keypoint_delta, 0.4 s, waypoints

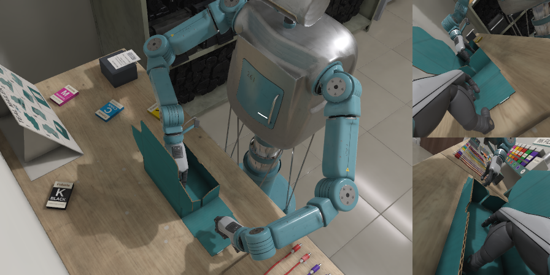R -27 1154 769, 0 100 -1, 18 -1 -98, 63, tips 15 -7 124, 15 97 126, 6 44 70. L 124 1149 542, -5 100 5, 65 7 -76, 25, tips 16 -19 106, 16 -75 108, 6 -43 74. Base. Camera 1169, 4 77 63, 100 -5 0

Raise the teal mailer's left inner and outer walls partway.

R499514501503499486496501522t501519502i501486502m500500495 L498501497497499504503500498t500500500i500501500m500500500 B500500500
